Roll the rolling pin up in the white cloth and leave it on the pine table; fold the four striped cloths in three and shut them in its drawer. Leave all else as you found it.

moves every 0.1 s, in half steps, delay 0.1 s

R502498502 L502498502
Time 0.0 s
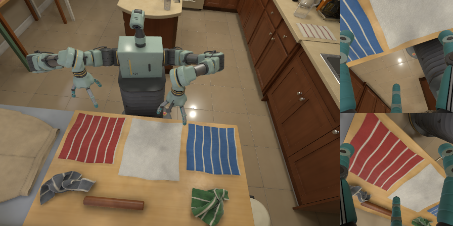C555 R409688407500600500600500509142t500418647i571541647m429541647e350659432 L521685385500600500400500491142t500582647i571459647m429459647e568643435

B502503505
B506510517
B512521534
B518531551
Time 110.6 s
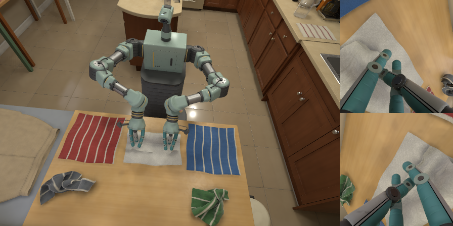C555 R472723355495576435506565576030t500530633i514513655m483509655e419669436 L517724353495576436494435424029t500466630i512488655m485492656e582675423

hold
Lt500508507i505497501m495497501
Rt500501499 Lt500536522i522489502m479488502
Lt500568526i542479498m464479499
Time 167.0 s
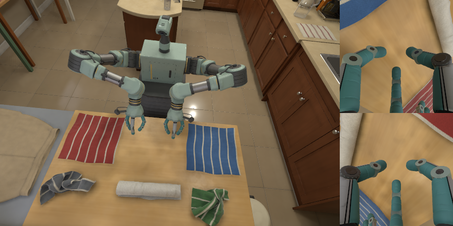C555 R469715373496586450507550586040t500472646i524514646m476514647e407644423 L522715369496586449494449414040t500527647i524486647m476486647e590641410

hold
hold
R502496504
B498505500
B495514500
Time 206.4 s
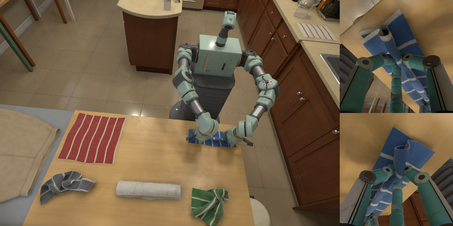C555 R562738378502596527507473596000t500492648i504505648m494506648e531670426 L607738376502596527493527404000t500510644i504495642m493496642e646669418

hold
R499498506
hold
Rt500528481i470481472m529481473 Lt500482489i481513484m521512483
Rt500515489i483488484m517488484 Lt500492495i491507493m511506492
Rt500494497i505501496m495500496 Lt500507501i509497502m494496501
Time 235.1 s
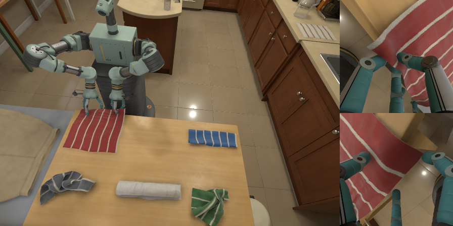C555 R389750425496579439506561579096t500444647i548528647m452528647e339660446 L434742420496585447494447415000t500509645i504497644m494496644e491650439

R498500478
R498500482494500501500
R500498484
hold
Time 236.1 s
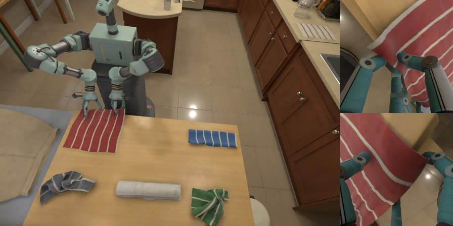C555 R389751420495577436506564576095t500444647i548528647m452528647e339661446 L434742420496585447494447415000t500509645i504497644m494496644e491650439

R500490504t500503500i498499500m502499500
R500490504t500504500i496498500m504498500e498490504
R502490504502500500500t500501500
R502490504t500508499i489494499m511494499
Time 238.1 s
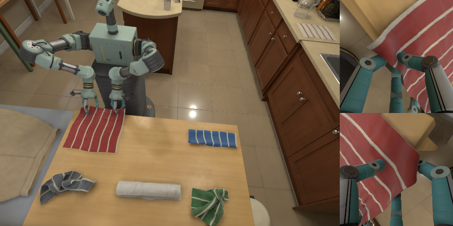C555 R389745422496581442506558581035t500472646i521512645m479513646e335656449 L434742420496585447494447415000t500509645i504497644m494496644e491650439

R502488504502500500500t500499501i504502502m497501502
R500488502t500500502i501499502m499499502
R500490502502500500500t500507498i493495497m507495497
R500490504504500500500t500514494i484490491m515490491
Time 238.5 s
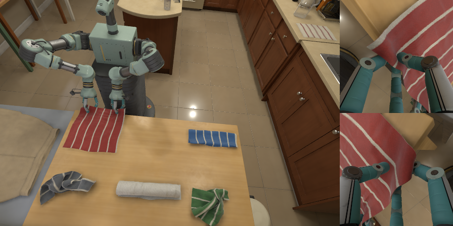C555 R389744422496582443506557582016t500481644i513508643m488508643e335655450 L434742420496585447494447415000t500509645i504497644m494496644e491650439

R502490504t500517492i479487486m521487486
R502490504t500514493i482490488m518490488
R502490504502500498500t500514493m517490488
R500490504t500514493m517489487
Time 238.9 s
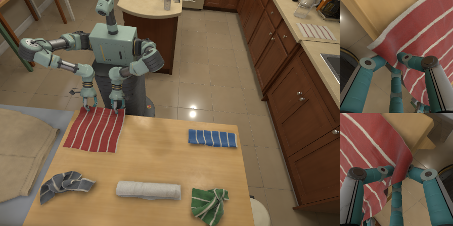C555 R389743422496583444506556582000t500488641i505502639m495504640e334654450 L434742420496585447494447415000t500509645i504497644m494496644e491650439

R500492504504500500500t500515492i483491487m518488486
R500494504504500500500i482490487
R502496504t500516492
R502498504m519488485
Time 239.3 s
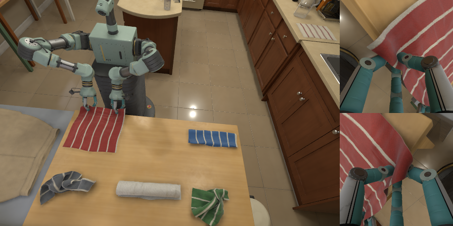C555 R389742423496584446506554584000t500488642i505502640m495504641e333653451 L434742420496585447494447415000t500509645i504497644m494496644e491650439

R502498504502500500500t500516491i481490486
R500500504t500517490m520487484
R500500504502500500500
hold
Ri480489485
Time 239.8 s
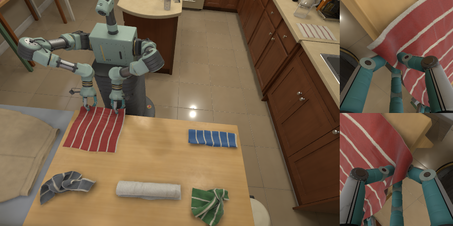C555 R389742423496584447506554584000t500489643i505503641m495505642e333653451 L434742420496585447494447415000t500509645i504497644m494496644e491650439

hold
Rt500517490
Rm520486483
hold
Ri480489484
R500492502502500500500 L500492500
R500482498506500499500e493486511 L500482498504500498500
R501470494510500499500 L501468492510500499500e516478516
R500456486514500498500 L500456486514500498500
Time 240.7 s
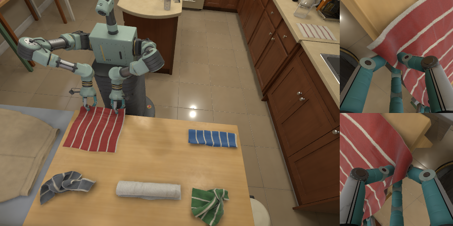C555 R389741423496585448506552585000t500489643i505502641m495505642e333652452 L434741420496585448493448415000t500509645i504497644m494496644e492649440

R498452480520500498500 L498450478520500498500
R497452473525500497500 L497450472524500499500
R498456466528500497500 L498454466528500497500
R497460459532500498500 L497458457532500498500
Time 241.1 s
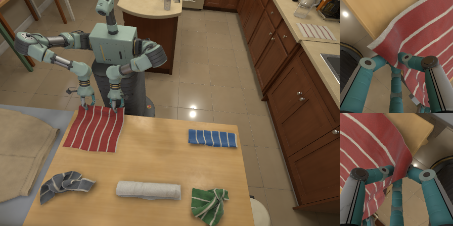C555 R389735421497590456507544589000t500489643i505502641m495505642e330648455 L434735417497590456493456411000t500509645i504497644m494496644e495645442

R497462451537500496500 L495462451536500498500i475515478
R496466447539500496500 L494466445538500498500
R496474445539500496500 L495472441540500499500
R496482443539500496500 L495480441541500497500
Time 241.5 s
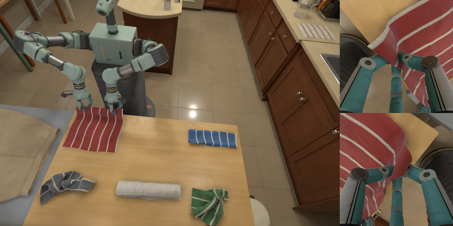C555 R388730414498596473508527596000t500488643i505502641m495505642e329648456 L433729410498596473493473404000t500509645i504497644m494496644e497645443

R496490443539500496500 L495490439539500496500
R497498441539498496500 L495500441539500496500
R495506441539498496500 L495506439538500498500
R497512441539498496500 L497514439538500498500
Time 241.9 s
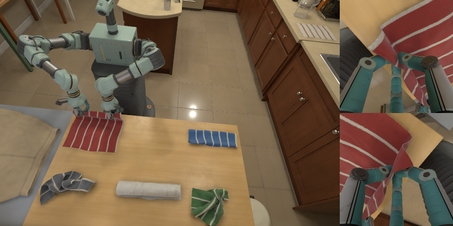C555 R388728404500600497508503600000t500488643i505502641m495505642e337653450 L433728400501600497493497400000t500510645i504497644m494497644e489651438

R496518445537500496500 L496518443536500498500
R497522451532500498500 L496524449532502498500
R499528460527500497500 L495528457526502499500
R498534466520500498500 L496536463520502498500
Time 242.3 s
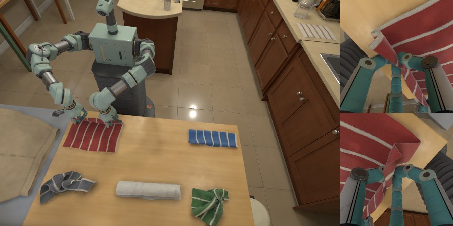C555 R387731396501599515508485599000t500488643i505502641m495505642e346658445 L432730392501599515493515401000t500510645i504497644m494497644e479657434

R499536472514500498500 L497540470514500500500
R498536480510500499500 L498538480510500499500m525514479
R499526488 L499528488508500499500e457562491
R500516498504500500500 L500516496
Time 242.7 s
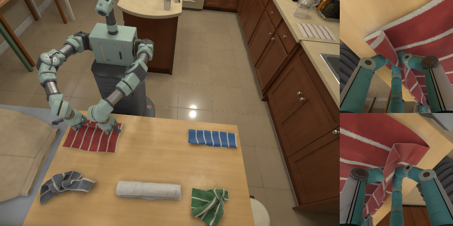C555 R387736391502597525507475596000t500488643i505502641m495505642e356667440 L431736386502597525493525404000t500510645i504497644m494497644e469667431

hold
hold
R500498504
hold
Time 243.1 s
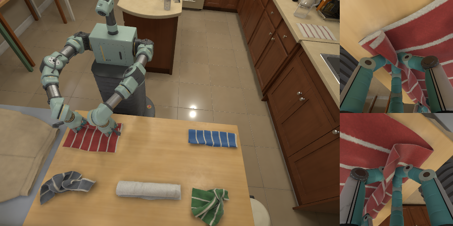C555 R387739390502596527507473596000t500488643i505502641m495505642e358670439 L431739385502596528493528404000t500510645i504497644m494497644e466672430

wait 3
R499498506
L503496508
hold
hold
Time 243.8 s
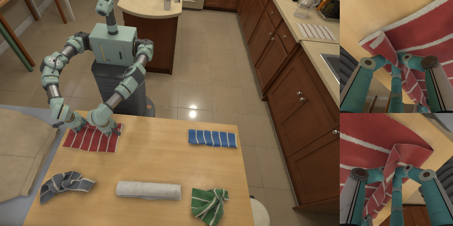C555 R387739390502596527507473596000t500488643i505502641m495505642e358670439 L431739385502596527493528404000t500510645i504497644m494497644e467672430

hold
hold
Rt500515491i483491487m518488486 Lt500482488i478513481m522512482
Rt500504498i495498497m505495496 Lt500494495i493505493m508504493
Rt500492502i511507504m489504503 Lt500509500i510494501m491494501
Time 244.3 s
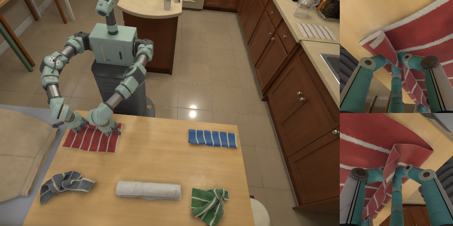C555 R387739390502596527507473596000t500488643i505502641m495505642e358670439 L432738386502596527493528404000t500510645i504497644m494497644e467671430

Rt500487503i517511505m484508504 Lt500514502i517490503m484490503
Rt500486503i518512505m483509504 Lt500516502i519489504m482489504
Rt500492502i511507503m490506503 Lt500509502i512493503m489494503
Rt500498501i504502501 Li504498501m496498501
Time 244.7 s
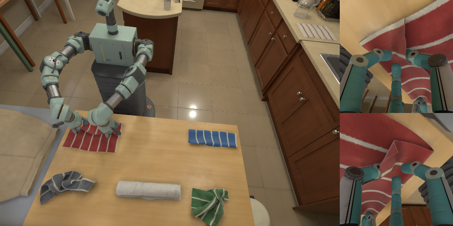C555 R387739390502596527507473596031t500475646i520512646m480511646e358670439 L432738386502596527493528404031t500525646i520488646m480488646e467671430

Lt500499500
hold
hold
hold
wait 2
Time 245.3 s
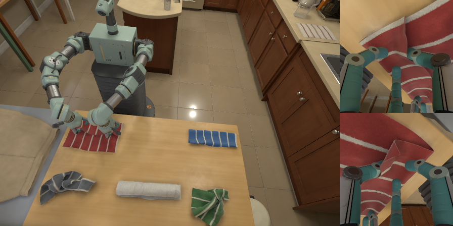C555 R387739390502596527507473596035t500475647i522513647m478513647e358670439 L432738386502596527493528404034t500525647i522488647m478487647e467671430

hold
R500498504494500501500 L502500504494500501500
R500500504486500502500 L502502502486500500500
R498500502473500503500 L502502500474500501500
R498502500466500502500 L502502500464500502500
R498502498459500503500 L500500498457500505500
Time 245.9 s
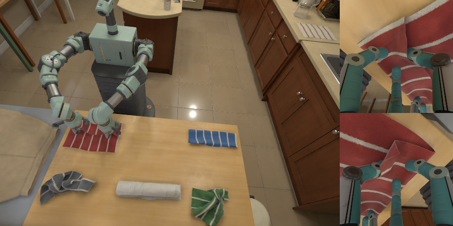C555 R387739390501598522508478597035t500475647i522513647m478513647e354668440 L432739385502597522493522403034t500525647i522488647m478487647e470670430

R501500494455500503500 L498500496455500505500
R501500492455500503500 L497498492455500505500
R501498488458500501500 L497498488457500505500
R500498482460500501500 L496496481461500506500
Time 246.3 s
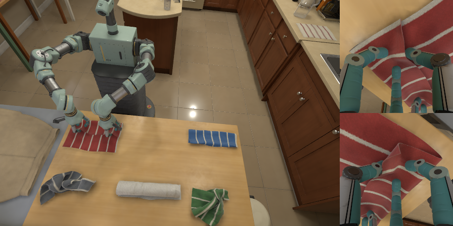C555 R386740388499600499508501600035t500475647i522513647m478513647e345663443 L432740384501600499492499400034t500525647i522488647m478487647e481664432

R501496476464500502500 L497496475463500506500
R499496470466500502500 L495496471465500504500
R498496468468500502500 L497498470468500502500
R497496472468500502500 L499496472468500502500
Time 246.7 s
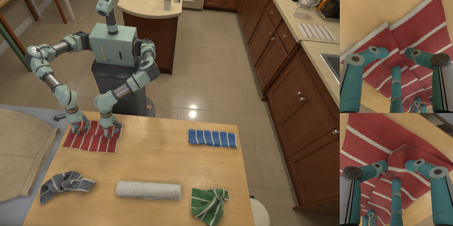C555 R386740383498597477507524597035t500475647i522513647m478513647e340661446 L431740378498597476493476403034t500525647i522488647m478487647e487662433

R496494477468500502500t500496500i503502500m497502500 L498494478468500502500t500504500i504498500m497498500
R499486488468500502500t500488500i510506500m490506500 L499484488468500502500t500513500i511493500m490494500
R500474496468500502500t500497500i503502500m497501500 L498474496470500503500t500504500i503498500m497498500
R502464502470500503500t500492500i507504500m493504500 L500464502470500503500t500508500i508495500m492495500e511472511
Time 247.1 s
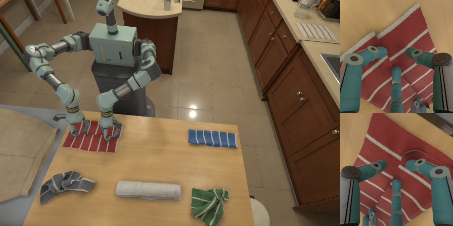C555 R386739379497592460507540591047t500468647i527516647m473516647e338659447 L431739374497592460493460409047t500533647i527484647m473484647e489660434

R501460506474500501500t500487500i512507500m488507500e485484512 L501460506473500503500t500513500i512493500m488493500e511470513
R501466512482500502500t500478500i519511500m481511500 L501466512480500502500t500522500i519489500m481489500
R500474518t500481500i517510500m483510500 L502476520t500519500i517490500m483490500
R503484530m489507499 L502484534
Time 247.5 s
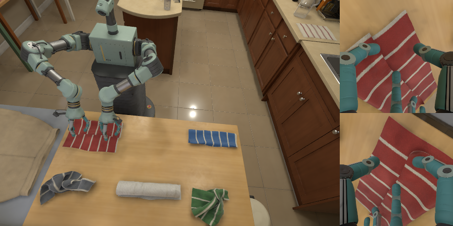C555 R386733379496585448507552585079t500452647i541523647m459523648e335656449 L431733375496585448494448415079t500549647i541476647m459476647e491655436

R504488539498500500500m495503499 L505488547
R505492543 L504492551
R503494541 L505494549
R503496528
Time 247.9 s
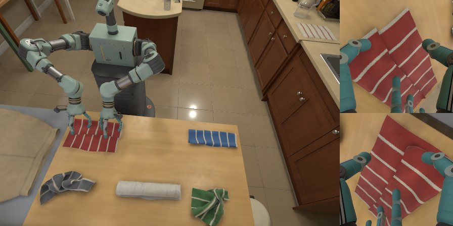C555 R386732385496585447507553584095t500444647i548528647m452528647e334653451 L431732381496585447494447416096t500556647i548472647m452472647e493652438

R500498516 L502498518
hold
hold
hold
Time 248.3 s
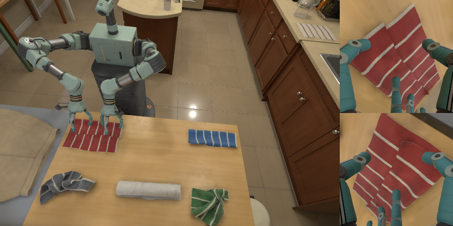C555 R386732387496585447507553584095t500444647i548528647m452528647e333653451 L431732384496585447494447416096t500556647i548472647m452472647e494652438

hold
hold
L500496502
R502496500 L498496500
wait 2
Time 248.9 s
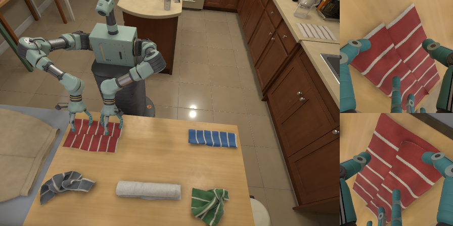C555 R386732387496585447507553584095t500444647i548528647m452528647e333653451 L431732384496585447494447416096t500556647i548472647m452472647e493652438

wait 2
R500506502 L502506502
R500516502 L502516502
R500526504 L502526502
R502528504 L500528502
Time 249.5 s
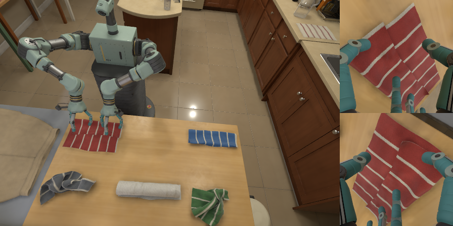C555 R386733387496585447507553584095t500444647i548528647m452528647e333654451 L431733383496585447494447416096t500556647i548472647m452472647e493653438

R502526504 L500526502
R502520502 L500522504
R500516502 L500516502
R500512502 L500512504
